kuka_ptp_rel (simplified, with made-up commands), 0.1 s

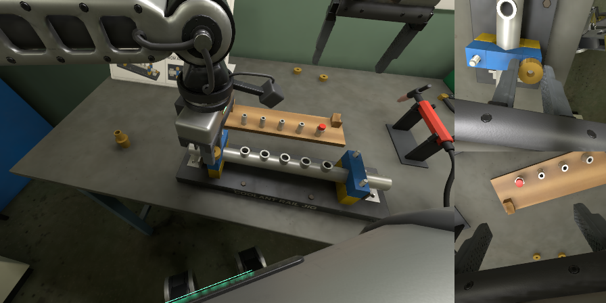R joints 119 73 -93 116 -77 107 -102, 362 -331 217, 8 -6 -99, 56 83 0, 99. L joints 100 5 -92 105 -80 87 -25, 317 -58 108, 0 0 -100, -82 57 0, 27. Torso joints 324. Base. Head -17 54. Camera 110 -22 388, 57 -18 -80, -30 -95 0

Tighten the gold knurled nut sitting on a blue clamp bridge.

L: PTP_REL {A1 -0.63, A2 0.02, A3 0.57, A4 0.13, A5 -0.55, A6 0.63, A7 -12.06}
L: GRIP(0.3)
